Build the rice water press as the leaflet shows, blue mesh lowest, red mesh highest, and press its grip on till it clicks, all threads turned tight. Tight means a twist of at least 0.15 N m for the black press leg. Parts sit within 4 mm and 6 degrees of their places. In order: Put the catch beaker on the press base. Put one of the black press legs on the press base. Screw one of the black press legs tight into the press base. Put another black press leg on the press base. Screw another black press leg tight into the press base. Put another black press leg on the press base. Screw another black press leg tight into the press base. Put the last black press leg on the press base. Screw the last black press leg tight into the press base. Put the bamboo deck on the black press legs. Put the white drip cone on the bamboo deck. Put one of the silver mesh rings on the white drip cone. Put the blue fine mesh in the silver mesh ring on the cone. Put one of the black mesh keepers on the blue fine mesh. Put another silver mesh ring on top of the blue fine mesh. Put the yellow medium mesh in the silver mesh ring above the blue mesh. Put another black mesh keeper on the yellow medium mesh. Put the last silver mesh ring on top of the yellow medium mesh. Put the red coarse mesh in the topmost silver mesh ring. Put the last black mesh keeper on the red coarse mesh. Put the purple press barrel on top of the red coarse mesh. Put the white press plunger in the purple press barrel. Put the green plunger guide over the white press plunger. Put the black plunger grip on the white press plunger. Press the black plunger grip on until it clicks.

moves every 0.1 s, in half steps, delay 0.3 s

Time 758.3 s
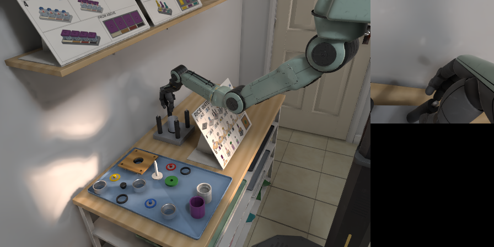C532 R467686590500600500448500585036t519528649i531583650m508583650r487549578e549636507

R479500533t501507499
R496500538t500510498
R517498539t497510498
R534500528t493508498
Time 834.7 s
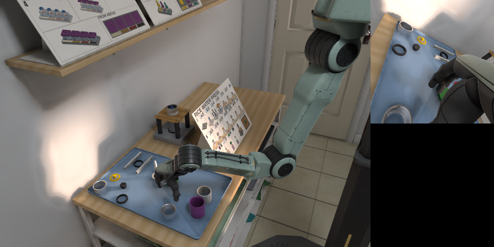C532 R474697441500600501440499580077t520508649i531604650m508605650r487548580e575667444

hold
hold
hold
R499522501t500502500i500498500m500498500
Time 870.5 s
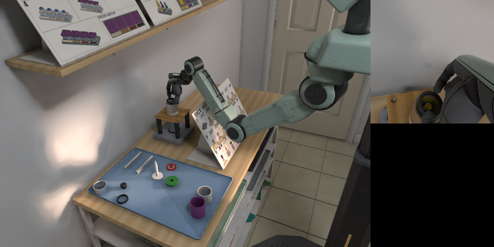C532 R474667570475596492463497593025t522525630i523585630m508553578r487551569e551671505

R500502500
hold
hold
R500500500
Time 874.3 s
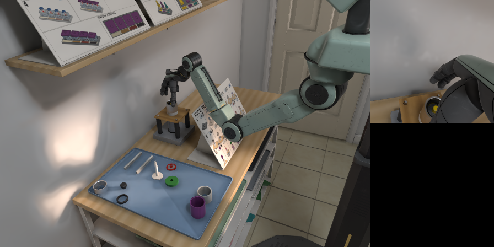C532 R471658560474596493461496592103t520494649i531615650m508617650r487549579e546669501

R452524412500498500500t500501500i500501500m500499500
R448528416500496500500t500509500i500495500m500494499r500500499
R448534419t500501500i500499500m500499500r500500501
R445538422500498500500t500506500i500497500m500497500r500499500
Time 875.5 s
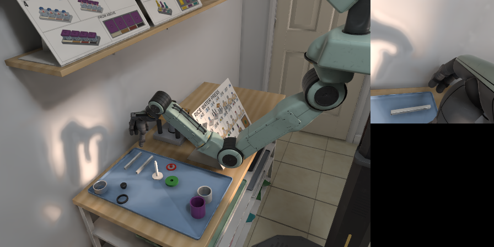C532 R436678504475597492454496589077t520508649i531604650m508605650r487549580e536675469

R433542437497492500500
R431542439499490501500
R430540440499490501500
R434536444497490500500
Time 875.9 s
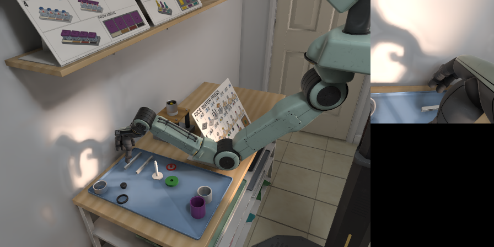C532 R422687490477597490451498587077t520508649i531604650m508605650r487549580e531671462

R437532447497490500500
R450528460499492501500
R464524471499494501500
R480516486499496501500
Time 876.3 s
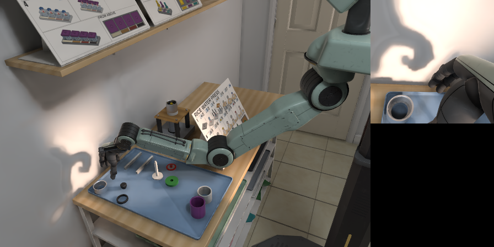C532 R407697476479597486444499583077t520508649i531604650m508605650r487549580e523662457

hold
hold
hold
hold
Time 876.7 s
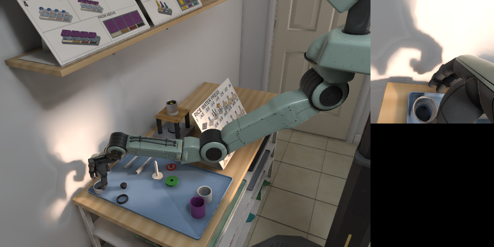C532 R399702468480597484440500580077t520508649i531604650m508605650r487549580e518654454

hold
R499520501t500502500i500498500m500497500
R497540503t500505500i500496500m500495500
R497540503i500496500m500495500
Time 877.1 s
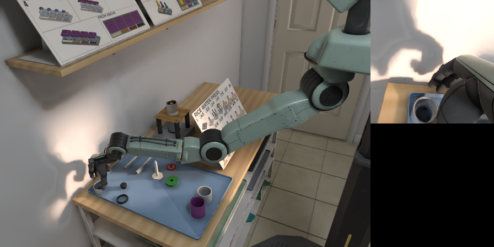C532 R399702469479597484440500580077t520508649i531604650m508605650r487549580e518654455

R499528501t500504500i500496500m500495500
R503514500t500504500i500495500m500495500
R503504500t499504500i500495500m500495500
Rt499504500i500495500m500495500
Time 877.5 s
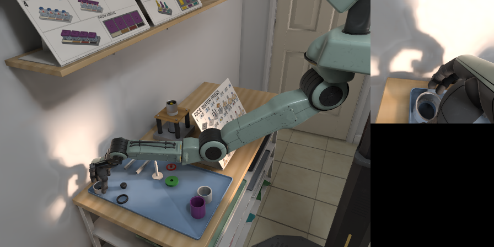C532 R398709469479597484440500580069t520513649i531601650m508600650r487549580e518653455

Rt500504500i500495500m500495500
Rt500504500i500495500m500495500
Rt500504500i500495500m500495500
Rt500499500i500495500m500500499
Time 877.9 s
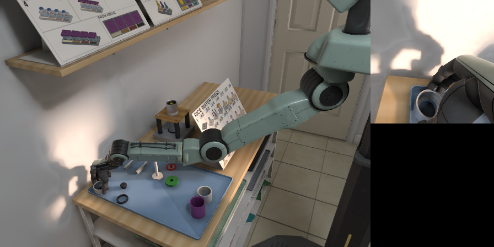C532 R398711469479597484440500580058t519517649i531595650m508594650r487549580e518654455

R500498500t500502500i500499500m500499500
R500494500t501508499i500498499m500497499r500500498
R500488500t501514498i499496499m500494499r500500496
R500484500t501514498i499494499
R500480500i499493499m500492498r500500496
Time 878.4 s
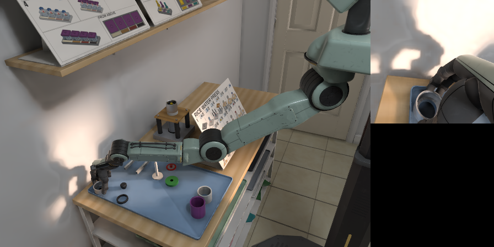C532 R398710469479597484440500580054t519517649i531590650m508591650r487549580e518654455

R500486500i499492499r500500497
Rr500500497
Rt500513498r500500497
hold
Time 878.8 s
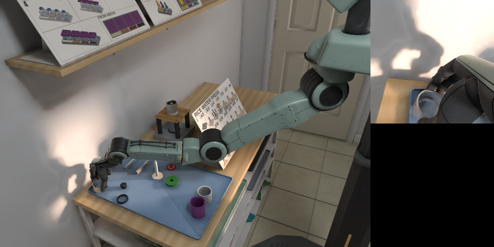C532 R398707469479597484440500580051t520520649i531591650m508590650r487549576e518654455

R503496503i500493499r500501497
R517480514
R531464528r500501497
R547460540501500501500
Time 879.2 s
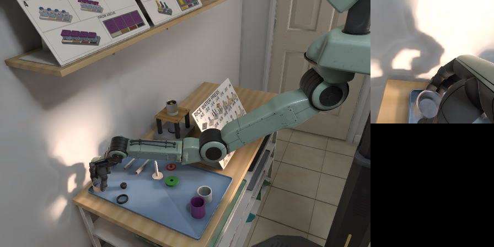C532 R398707469479597484440500580051t520520649i531590650m508590650r487549572e518654455

R557462547r500501498
R563464553
R570460560501502499500
R576460563
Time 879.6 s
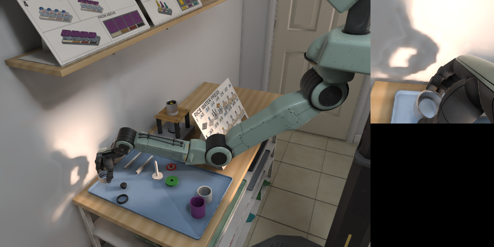C532 R406699476478596485440499580051t519520649i531590650m508590650r487550568e523662457

R577458564500502500500
R576456565500502500500
R573454565
R570454566501502499500
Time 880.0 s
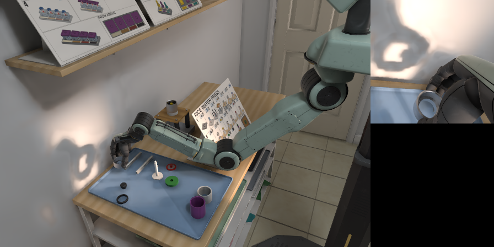C532 R422691489478596486441498581051t519520649i531590650m508590650r487551568e532672463

R572454567
R569450567
R565450571
R562450574500502500500
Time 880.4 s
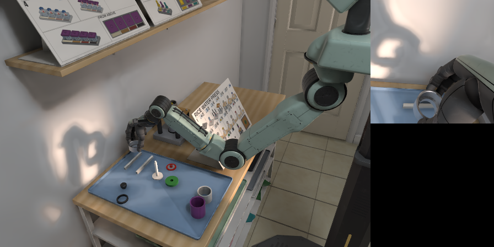C532 R438681503477596487443497582051t519520649i531590650m508590650r487551568e539677470

R559450577
R556452580
R552454581500500497500
R548460586
